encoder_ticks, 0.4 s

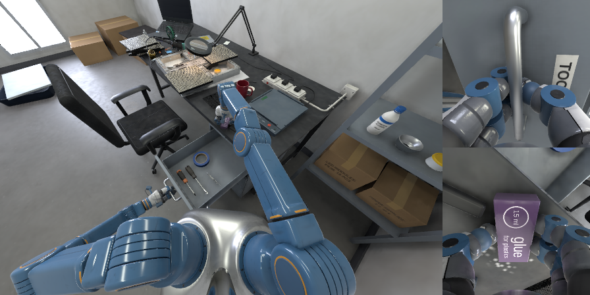R joints -17 91 4 14 -25 76 -57, 661 40 279, 11 1 -99, 17 98 3, 35, tips 0 -31 115, 15 27 117, -15 27 117. L joints 108 89 41 96 6 44 31, 291 312 84, 68 -69 -24, 17 -17 97, 0, tips 0 8 113, 15 -5 118, -15 -5 118. Torso joints 72. Camera 52 7 901, 56 5 -83, 9 -100 0
1851,3084,2096,2208,1758,2914,1395,35,0,-31,115,15,27,117,-15,27,117,3272,3058,2515,3136,2114,2543,2404,0,0,8,113,15,-5,118,-15,-5,118,72

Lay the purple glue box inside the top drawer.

1849,3036,2117,2272,1738,2902,1413,21,0,-24,113,15,23,116,-15,22,115,3275,3054,2515,3141,2114,2541,2404,0,0,-1,107,14,8,110,-15,8,110,72
